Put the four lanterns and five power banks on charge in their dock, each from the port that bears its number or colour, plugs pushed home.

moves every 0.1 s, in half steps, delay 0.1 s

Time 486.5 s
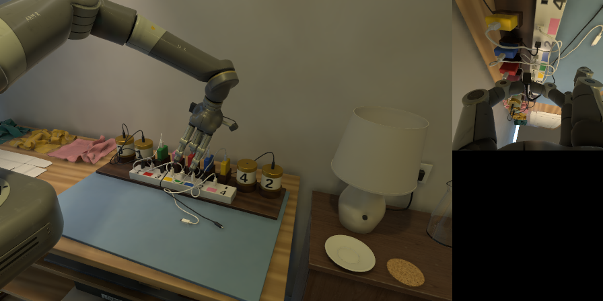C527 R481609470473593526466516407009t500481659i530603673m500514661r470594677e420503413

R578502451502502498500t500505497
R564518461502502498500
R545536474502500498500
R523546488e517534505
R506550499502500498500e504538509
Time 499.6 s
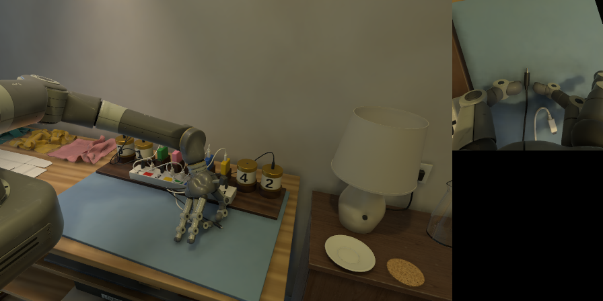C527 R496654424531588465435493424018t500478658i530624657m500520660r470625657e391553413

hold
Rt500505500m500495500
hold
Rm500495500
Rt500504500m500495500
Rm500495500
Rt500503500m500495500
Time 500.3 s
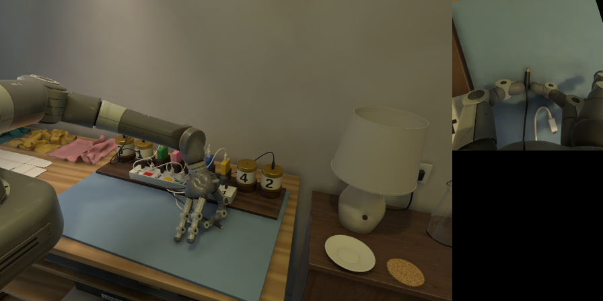C527 R496654424531588465435493424008t500482658i530624657m500514660r470625657e391553413

Rt500504500m500495500
Rt500501500m500499500
Rt500502498i500498502m500495496r500499501
Rt500505496i500493506m500489493r500495504
Rt500508495m500486491r500491508
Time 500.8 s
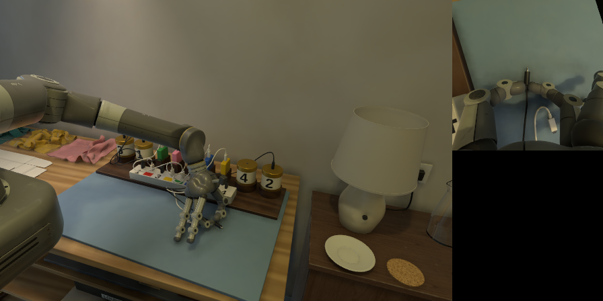C527 R495654424531588465435493424003t500484658i530624657m500511661r470625657e391553413

Ri500492506
Rt500509495i500492506m500486492r500492506
Ri500492506r500492506
Ri500492505r500492506
R502502500i500492505
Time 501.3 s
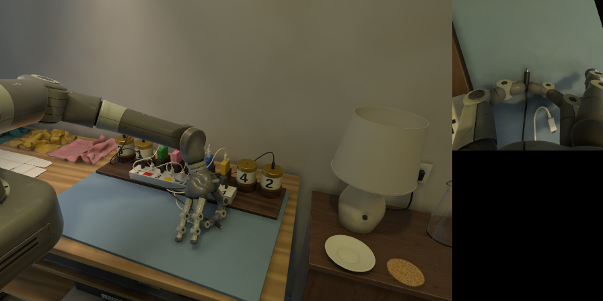C527 R495654424530588464435492424003t500484658i530612667m500510660r470620661e391553413

Ri500492505r500492506
R502496500i500492505
R502484500
R502472500i500496502r500492506
R500464500t500508495m500488493r500492505
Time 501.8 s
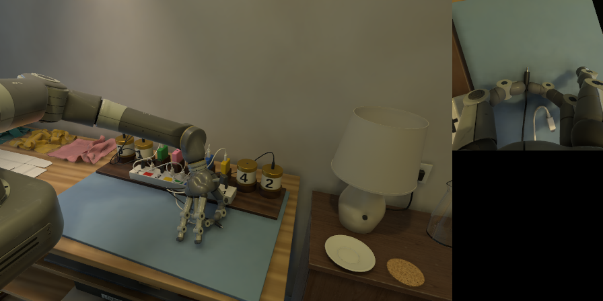C527 R495652424530588464435492424003t500484658i530601674m500510660r470615665e391552414

R500462500t500506497i500498501m500492496r500492505
R500466500t500505498i500498501m500493497r500492505
R502472498r500492505
R502480498m500493496r500493504e494496499
R500488500r500496502
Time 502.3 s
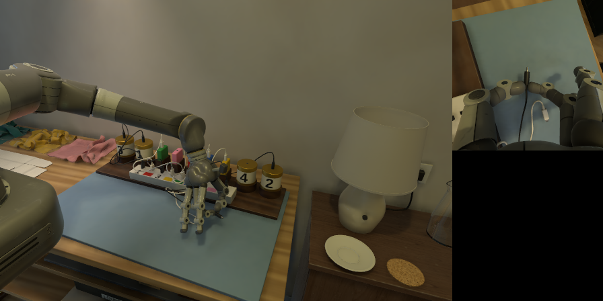C527 R496643424531588465435493424003t500484658i530598676m500510661r470603673e389546414

hold
R500498500r500498501
hold
hold
R500482502
R497460506502500502500
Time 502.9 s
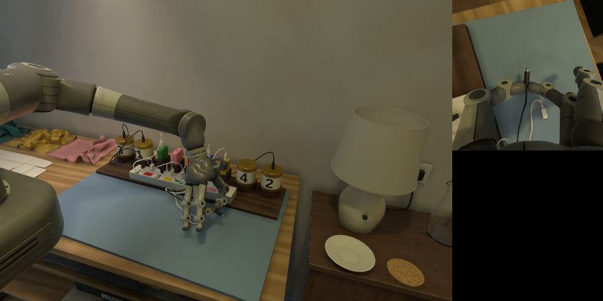C527 R496641424531588465435492424003t500484658i530597676m500510661r470598676e388546414

R494436509503498505500
R492418509505496507500
R492406513506494509500
R489402518508492512500t500505497r500499500e496424497
R481406529510492514500t500506496m500491495e495424493
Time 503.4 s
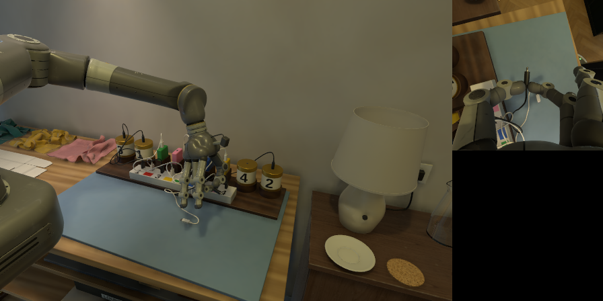C527 R493620427527592470439492421003t500484658i530597676m500510661r470597676e386531414

R470416545510492514500t500507496m500490494
R456440563510492514500t500508495m500488493r500498500
R448464576512492514500m500487492
R445482582512492512500t500509494m500486491
R444492585514490513500i500499500m500487492
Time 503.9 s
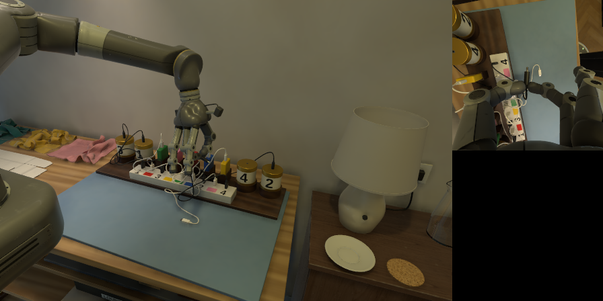C527 R482603443517597482446494416003t500484658i530597676m500510661r470594676e385513412

R442496585514490515500t500506496m500491495r500499501
R442496583514490515500t500505497i500499500m500492496e506486499
R442498585516490515500t500506496i500498501m500491495
R442498585516488513500t500507496m500490494r500501500
R442496583514490511500t500508495i500499500m500488493
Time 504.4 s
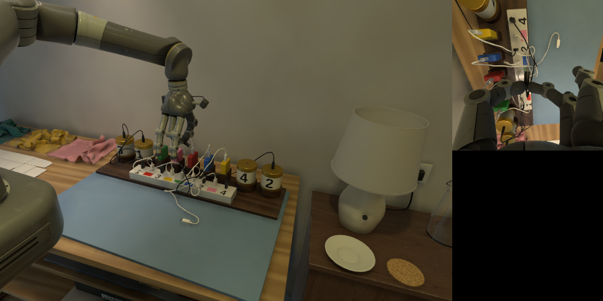C527 R465602468505600496455499411003t500484658i530595676m500510661r470594677e387508411

R442496583514492511500m500487492
R442500583514492511500m500488493r500499500
R444508584512492510500m500487492r500499500
R447528578513492508500t500509494m500485491
R454554567511494508500
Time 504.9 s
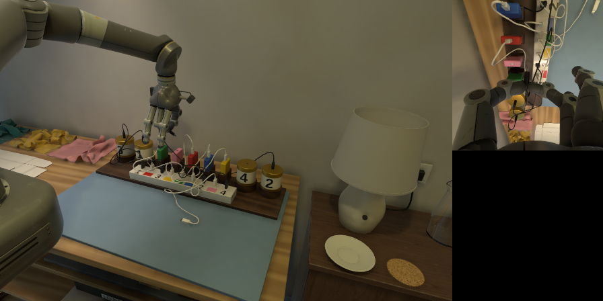C527 R449603491496600507463505407003t500484658i530594676m500510661r470594677e390508412

R467578549507496505500e512562514
R483590529506498503500
R494576513
R501546504
R506526499
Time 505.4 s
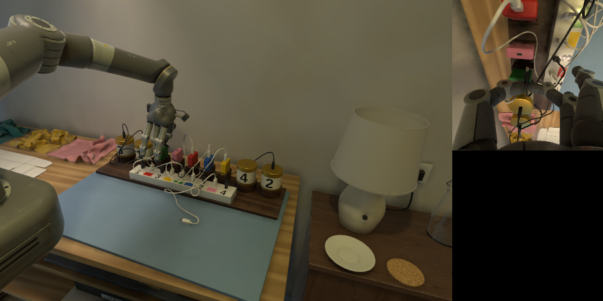C527 R442622501492599511465508407003t500484658i530594676m500510661r470594677e394522415

R507518497t500507496i500499500m500490494
R513512494t500504497m500493496
R520504491
R524498490t500505497i500501500m500492495
R524494490m500492496
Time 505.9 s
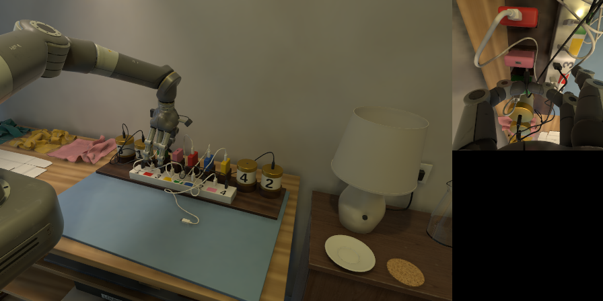C527 R445625500492599512465509407003t500484658i530593676m500510661r470594676e396525416

R520496491
R513498494
R509498497
R504496499
R500482500
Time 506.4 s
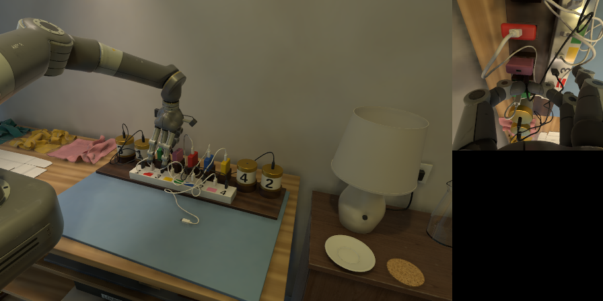C527 R449624499492599512465509407003t500484658i530595676m500510661r470594676e398524416

R498466500
R498456500
R498454500
R498454502500502500500
R498454502500504500500
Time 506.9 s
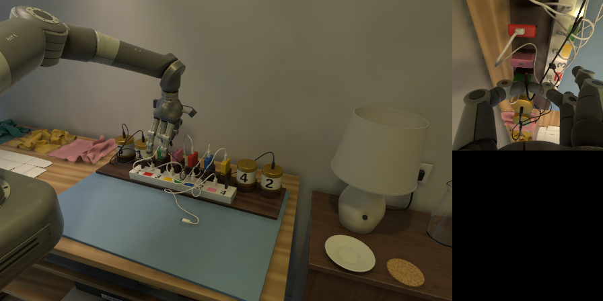C527 R449614499492599512465509407003t500484658i530595676m500510661r470594676e397518415

R498452500500504502500
R504452499500506502500
R526458492500508502500
R548468484499510504500
R567482477501512504500
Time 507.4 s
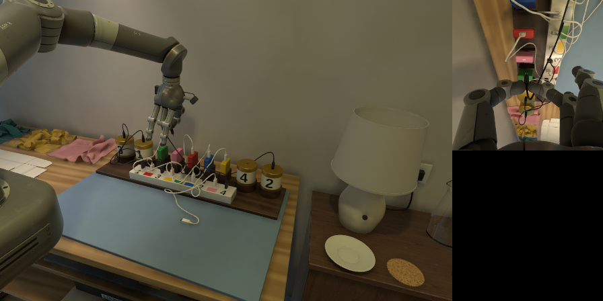C527 R452602498492599513459508409003t500484658i530595676m500510661r470594676e397510414

R578494473501514504500e542500505
R580500472499514506500
R582502474499514506500
R582500474501516504500
R580500472501518504500
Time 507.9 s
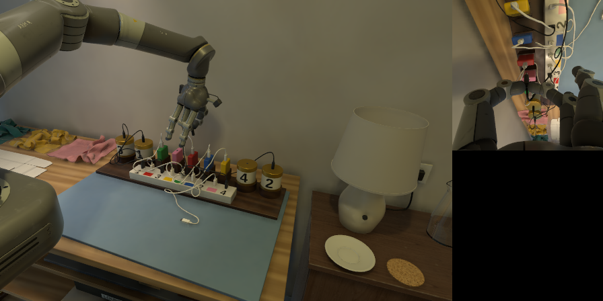C527 R474601491489598514447506416003t500484658i530595676m500510661r470594676e411509415

R580500472501518504500
R582500472501516504500
R582500472499516504500
R582500472499516504500
R580500474501514504500
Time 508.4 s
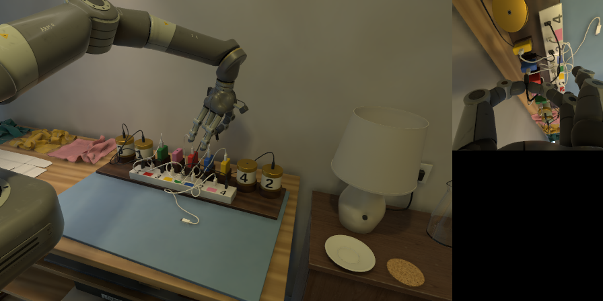C527 R497601483487598516433504426003t500484658i530595676m500510661r470594676e427510414

R580500474501514504500
R571508476501512504500
R558518480501508504500
R541526485500506502500
R528528491500506500500
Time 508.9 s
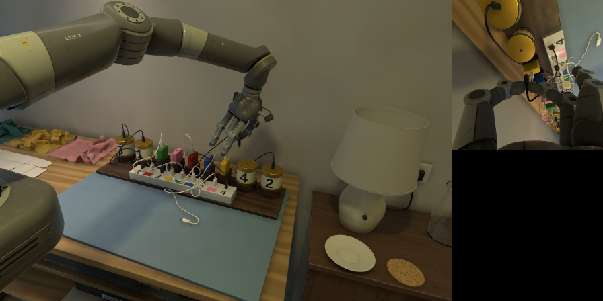C527 R516603477485597518426501433003t500484658i530595676m500510661r470594676e446515410

R519530493500504500500
R518528493500504500500
R519528493
R517528495
R509520497
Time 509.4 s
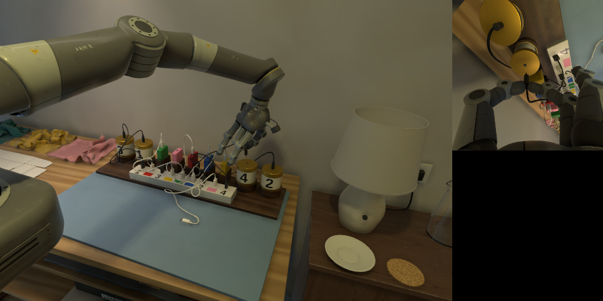C527 R522612475485597518423500436003t500484658i530595676m500510661r470594676e452521408

R502514500
R500508500
R500504500
R500502500
hold
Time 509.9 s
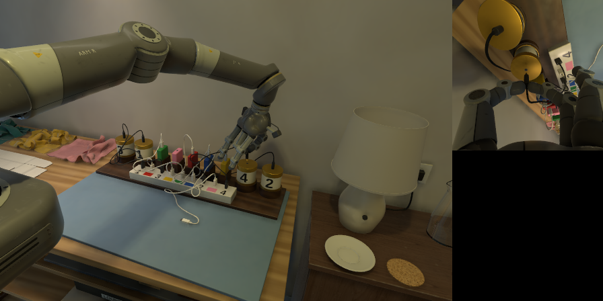C527 R522615475485597519423500436003t500484658i530595676m500510661r470594676e454523408

hold
R500500500
hold
hold
R500500500500500502500
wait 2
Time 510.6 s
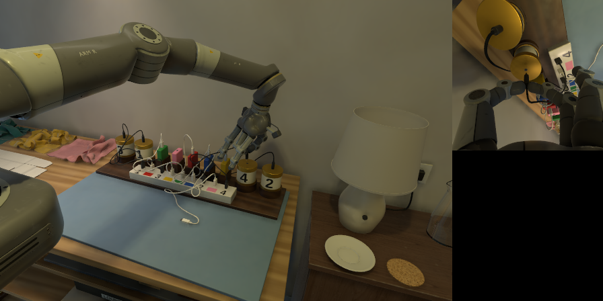C527 R522615475484597518423500436003t500484658i530595676m500510661r470594676e454524407

hold
R502502498t500506497i500501500m500491495r500501499
R505504497t500507496m500488493
R505506497t500508496r500501500
R502506500i500499500
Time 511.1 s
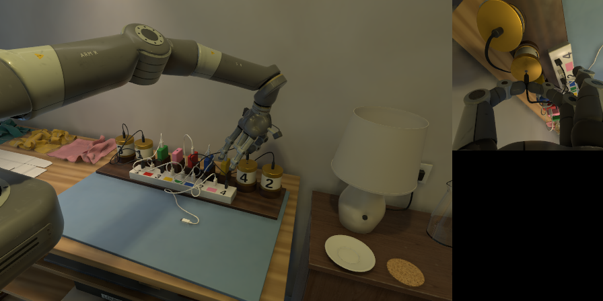C527 R523616474484597518423500436003t500484658i530596676m500510661r470594676e455524407

R500506500
hold
hold
R500500500
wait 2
R500502500
hold
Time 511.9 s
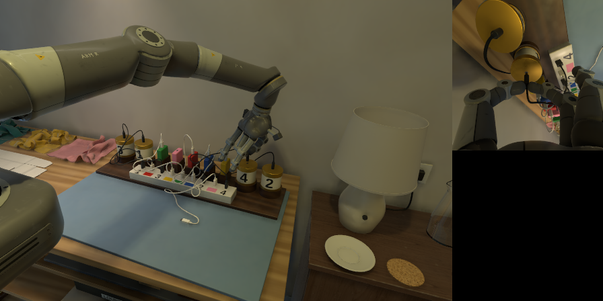C527 R523617474484597518423500436003t500484658i530595676m500510661r470595676e456525407

R500504500
hold
R500504498
hold
R500504500
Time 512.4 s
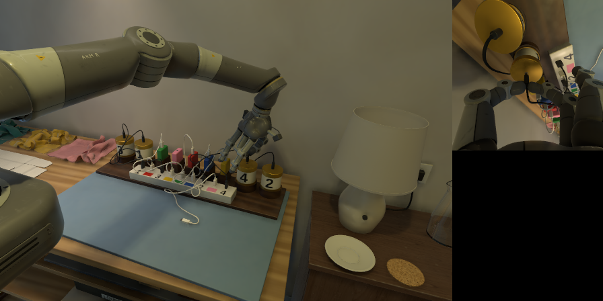C527 R523618474484597518423500436003t500484658i530595676m500510661r470595676e456526407

R502506500
Rt500509495m500486492
R500506498t500510494m500484490
Rt500511493m500482488
R500506500t500513493m500480487
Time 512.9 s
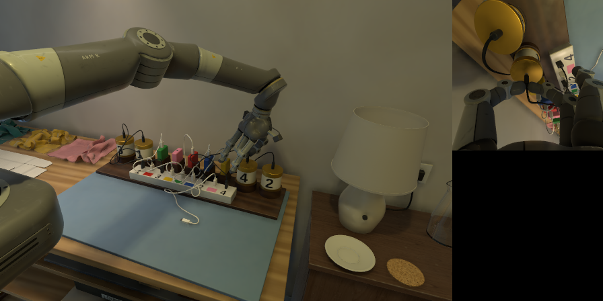C527 R523618474484597519423500436003t500484658i530595676m500510661r470595676e456526407

Rt500514491m500478485
Rt500515490m500476483
Rt500518489i500501500m500472480
R500510500498502498500t500523484m500466472
R500516500496502497500m500465471
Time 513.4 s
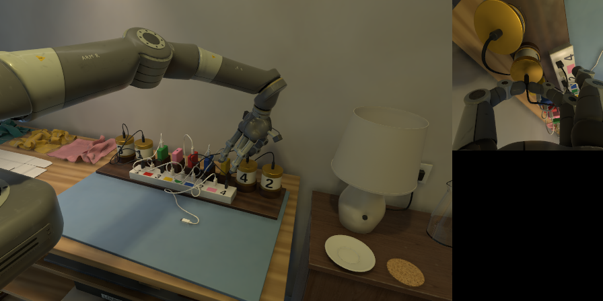C527 R523618474484597519423500436003t500484658i530595676m500510661r470595676e456526407

R500518498496500497500i500499500
R500522498496498497500t500524483
R500526498494500499500
R500524500494500499500m500464471
R498520500
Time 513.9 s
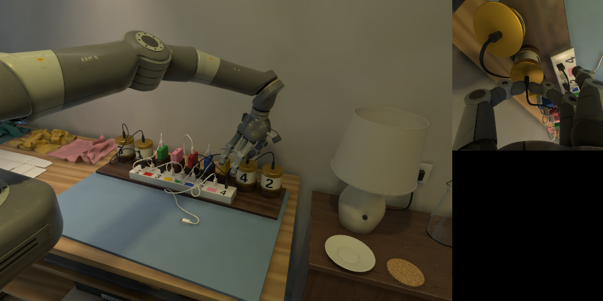C527 R524620474487598516423500436003t500485658i530594676m500511661r470595676e455528407

R498522500
R498524502
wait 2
R498524500
R500524498
R501524496
hold
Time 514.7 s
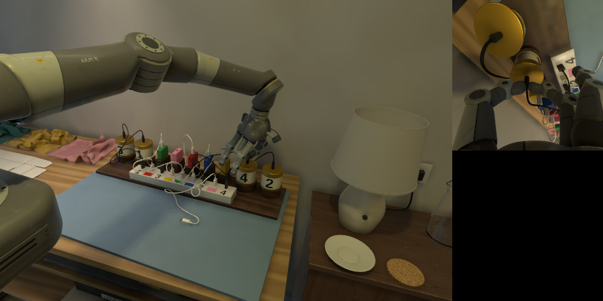C527 R524620474488598516423501436003t500485658i530595676m500511661r470595676e456529407

hold
R498518498t500521485i500503499m500467474r500502499
R498512500t500510492i500513493m500483487r500514492
R498506500t500497498i500524486m500503497r500520488
R498498498t500492500i500521487m500511500r500521487
R506488491t500491501i500515489m500513501r500518487
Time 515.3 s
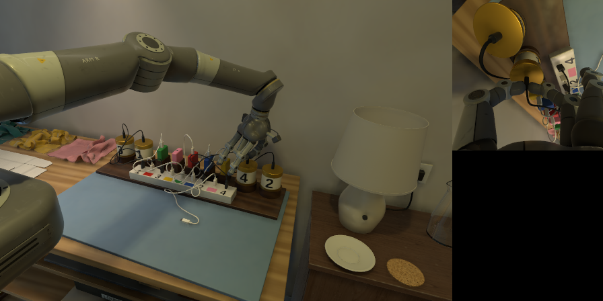C527 R524621474487598515423500436004t500483657i530612667m500511658r470610668e455528407

R515478482t500493501i500509492m500510502
R521474475t500497500m500503500e498488498
R520470477i500504497e498484498
R511470486m500499500
R505472493r500501499
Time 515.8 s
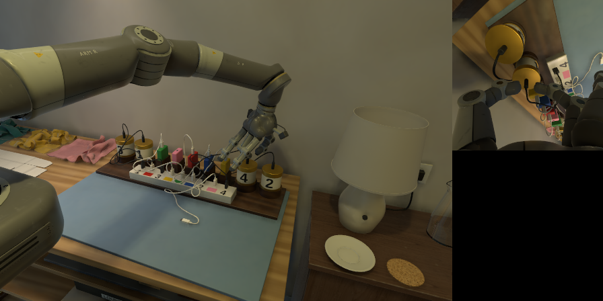C527 R528614469487598515423500436022t500476657i530625656m500522660r470624658e455525407

R501486496
R500496498
R500500500
hold
hold
hold
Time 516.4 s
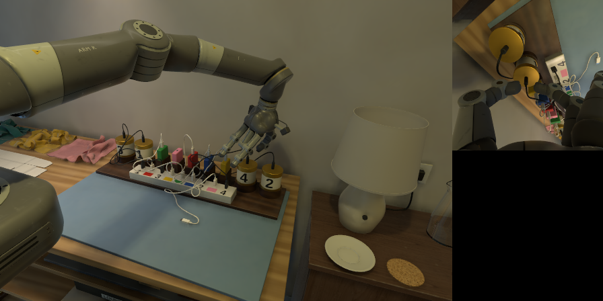C527 R528611468487598515423500436022t500476658i530625657m500521660r470625657e455522407

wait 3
R493486495500502500500t500501500m500498499r500499501
R484470485500506500500t500504499i500497502m500494498r500496504
R468460472499522504500t500502500i500499500m500497499r500500501
R454462459498538510500t500504499i500497503m500494498r500495504
R449474456497548516500t500500501i500502498m500503501r500502498
